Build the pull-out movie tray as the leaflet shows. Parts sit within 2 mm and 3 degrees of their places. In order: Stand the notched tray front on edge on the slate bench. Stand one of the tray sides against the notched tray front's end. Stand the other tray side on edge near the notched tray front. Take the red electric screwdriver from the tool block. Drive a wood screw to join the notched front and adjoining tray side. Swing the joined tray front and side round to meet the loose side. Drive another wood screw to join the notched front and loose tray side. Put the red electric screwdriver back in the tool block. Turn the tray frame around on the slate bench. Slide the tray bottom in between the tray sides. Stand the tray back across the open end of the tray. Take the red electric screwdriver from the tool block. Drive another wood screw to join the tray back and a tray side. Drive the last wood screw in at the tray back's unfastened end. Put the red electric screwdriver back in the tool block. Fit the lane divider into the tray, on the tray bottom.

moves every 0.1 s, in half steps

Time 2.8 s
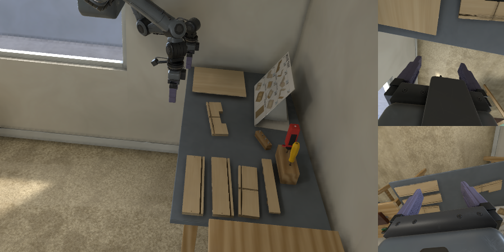C537 R500717590500600500506500600094e439602592 L519741708500600500494500400094e456714764

hold
R489510494 L507514508
R472528484 L517534518
R454548475 L526558532
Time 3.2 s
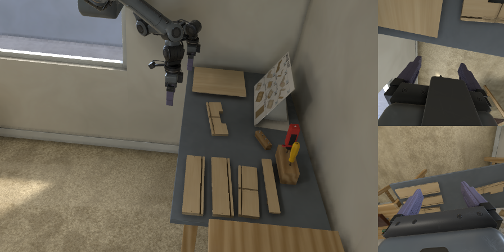C537 R496721588500600500506500600094e438604590 L522746710500600500494500400094e455715765

R438562466 L534578541
R444558468 L534572538
R460540477 L523550525
R480522487 L515526514
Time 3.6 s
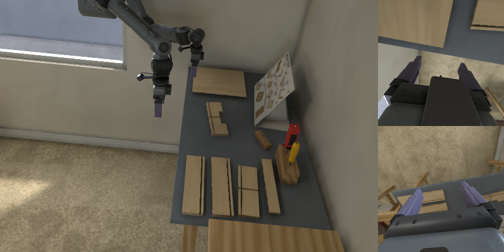C537 R486732582500600500506500600094e431611585 L528759718500600500494500400094e453716766

R494508495 L506510505
hold
hold
hold
B500498503
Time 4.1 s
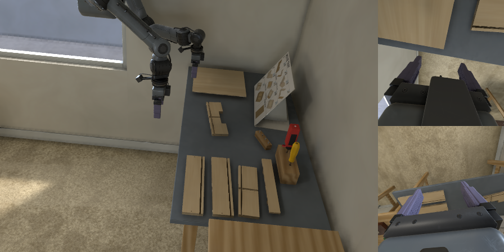C537 R485733582500600500506500600094e431611585 L528760718500600500494500400094e453716766

B500492512
B500484524
R500498497 B500476536
B500468547
